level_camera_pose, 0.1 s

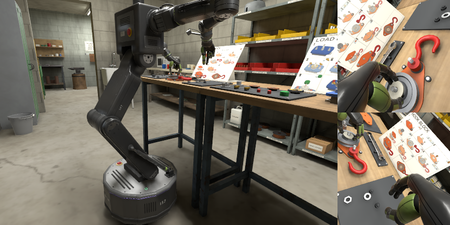R 227 -1 1206, -1 100 1, 39 0 92, 28, tips 15 25 124, 24 68 125, 6 68 125, -10 40 66, -21 39 60. L 49 86 1499, -3 100 1, -100 -3 -5, 37, tips 15 -20 124, 24 -71 125, 6 -72 125, -10 -43 56, -22 -42 51. Base. Camera 996, 0 26 96, 100 -1 0
R557500551499600501539500592028t500500500i500500500m500500500r500500500l500500500 L512521625497600501400497495037t500500500i500500500m500500500r500500500l500500500 B500500500

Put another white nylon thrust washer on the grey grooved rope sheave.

Rl500500499 L512522624497600501400497495022t501491499i499504499m500505499r500501500
